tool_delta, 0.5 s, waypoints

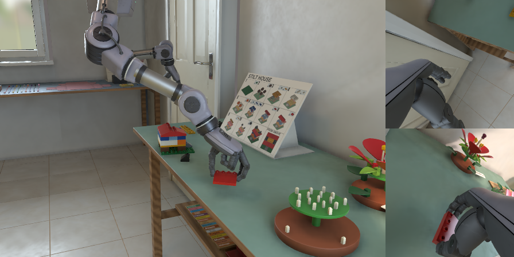R 93 374 893, -6 100 1, 98 6 -19, 57, tips 14 11 124, 24 83 125, 5 83 125, -12 41 57, -27 39 52. L -143 277 1840, -49 85 20, -87 -48 -13, 96, tips 15 12 123, 26 -105 124, 5 -106 125, -16 -106 122, -39 -101 104. Base. Camera 428, 0 26 97, 100 0 0

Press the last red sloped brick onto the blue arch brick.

R559467483504497458485t504541489i498479496m500478494r500500500l500500500 L500500500l500499499 B500500500
